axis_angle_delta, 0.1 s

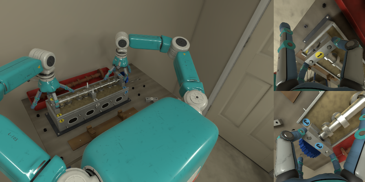R 494 -225 155, 0 0 -100, 100 -2 0, 74, tips 0 -45 123, 97 0 107, 0 43 123, -76 0 122. L 502 151 155, 1 1 -100, 100 -2 1, 74, tips 0 45 123, 83 0 119, 0 -43 123, -95 0 109. Base. Camera -132 300 732, 52 -57 -64, -66 -74 12

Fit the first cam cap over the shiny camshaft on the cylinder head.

right position: -0.1 0.1 -0.7; rotation: 0.62 -0.78 -0.07 0.1; gripper: 5.9; thumb: 0.0 2.0 -0.4; index: 0.1 0.0 -0.1; middle: 0.0 -2.7 -0.7; ring: 0.0 0.0 0.0
left position: 0.0 0.0 -0.8; gripper: 5.9; thumb: 0.0 -2.0 -0.4; index: 0.2 0.0 -0.1; middle: 0.0 2.8 -0.7; ring: 0.0 0.0 0.0
base: 0.0 0.0 0.0
